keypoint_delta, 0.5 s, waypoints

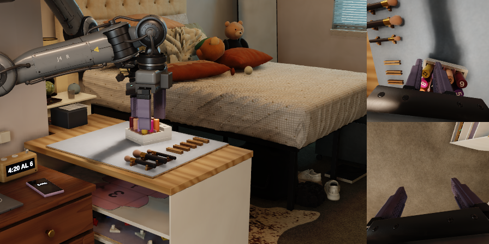R -72 342 1271, 0 100 0, 28 0 96, 94. L -173 529 2036, 0 95 -32, -59 26 76, 26. Base. Camera 1460, 0 27 96, 100 0 0

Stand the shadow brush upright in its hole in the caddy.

R500500500 L512529461521480433551477482 B500500500
